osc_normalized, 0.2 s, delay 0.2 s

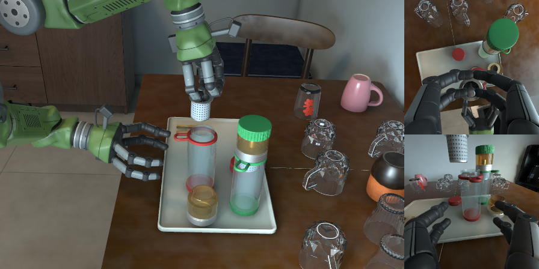R 387 68 89, 97 -20 -17, -20 -98 0, 86, tips 18 -51 147, 18 51 147, -18 51 147, -18 -51 147. L 492 69 231, 30 -8 -95, -28 -96 -1, 0, tips 19 9 130, 18 -4 130, -18 -14 130, -18 13 131. Base. Camera 375 -696 656, 11 82 -56, 99 -10 4

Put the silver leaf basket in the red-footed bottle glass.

[0.002, -0.001, -0.001, 0.000, 0.000, 0.000, -0.37, 0.000, 0.000, 0.000, 0.000, 0.000, 0.000, 0.000, 0.000, 0.000, 0.000, 0.000, 0.000, 0.002, -0.027, -0.049, -0.013, -0.005, -0.006, 1.00, 0.000, 0.000, 0.000, 0.000, 0.000, 0.000, 0.000, 0.000, 0.000, 0.000, 0.000, 0.000, 0.000, 0.000, 0.000]
